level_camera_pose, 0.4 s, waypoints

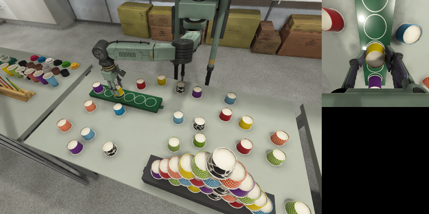R -292 616 635, 0 100 0, -34 0 -94, 51. Base. Camera 1517, -5 78 62, 100 7 0
R427654409500600500466500406051 B500500500

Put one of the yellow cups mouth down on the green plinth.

R426655410500600500466500406051
